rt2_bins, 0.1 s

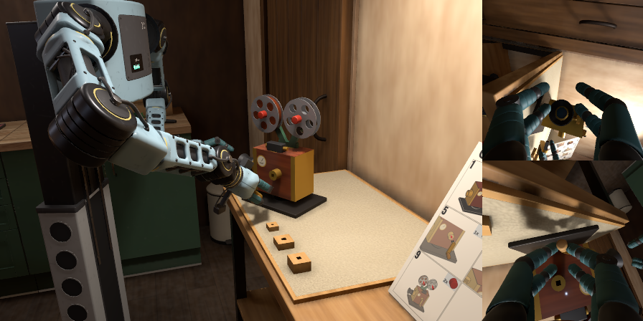R 399 -53 71, 38 72 -58, -77 59 22, 9, tips 18 -13 134, 19 12 130, -19 16 131, -19 -17 131. L 300 172 93, 97 15 -20, 17 19 97, 37, tips 19 27 131, 19 -27 131, -19 -26 131, -19 27 131. Base. Camera 446 -983 456, -9 95 -31, 100 8 -5

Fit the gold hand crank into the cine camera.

0 130 127 130 136 140 127 255 128 128 128 128 128 128 128 128 128 128 128 128 128 128 128 128 128 128 170 128 128 128 128 128 128 128 128 128 128 128 128 128 128 128
